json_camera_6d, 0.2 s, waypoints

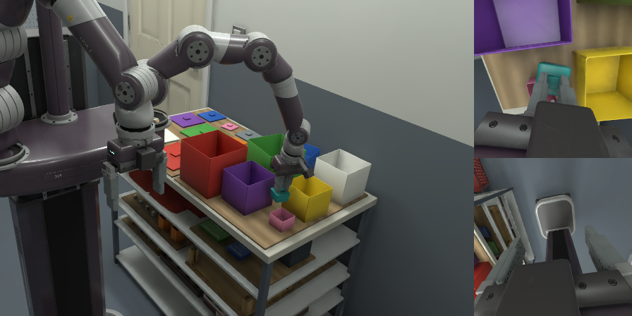R -201 72 863, -10 88 46, -73 25 -64, 94. L 145 95 1405, -17 77 61, 92 -10 37, 19. Base. Camera 1619, 9 -88 -46
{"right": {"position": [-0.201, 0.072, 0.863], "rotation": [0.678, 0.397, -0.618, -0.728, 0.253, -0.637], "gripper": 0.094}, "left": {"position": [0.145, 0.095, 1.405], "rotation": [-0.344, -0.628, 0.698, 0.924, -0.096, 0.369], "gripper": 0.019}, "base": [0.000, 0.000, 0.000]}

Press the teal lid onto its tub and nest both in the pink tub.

{"right": {"position": [-0.202, 0.072, 0.863], "rotation": [0.678, 0.396, -0.619, -0.729, 0.255, -0.636], "gripper": 0.094}, "left": {"position": [0.145, 0.095, 1.398], "rotation": [-0.197, -0.638, 0.744, 0.971, -0.022, 0.237], "gripper": 0.000}, "base": [0.000, 0.000, -0.001]}
